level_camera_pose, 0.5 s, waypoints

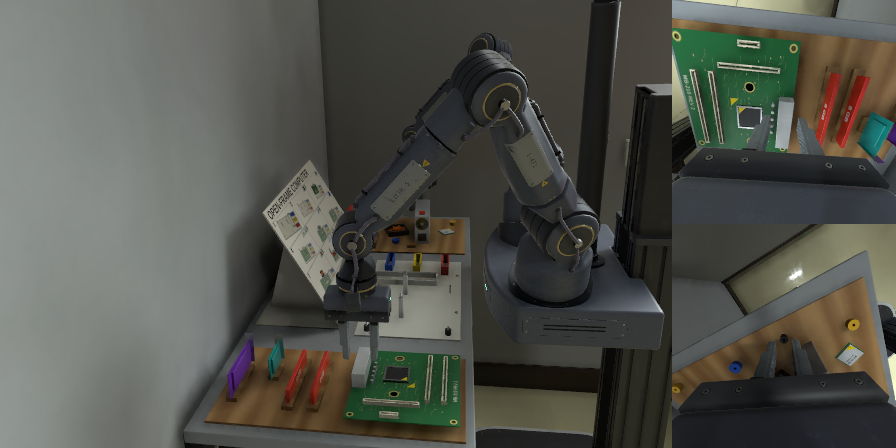R 214 633 1814, 0 100 0, 84 0 -54, 22. L 12 603 968, 1 100 0, -98 1 18, 38. Base. Camera 679, -2 35 94, 100 5 0
R554658703500600500584500446022 L503651492501600500402501518038 B500500500

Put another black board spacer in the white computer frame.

R553666703500600500584500446022
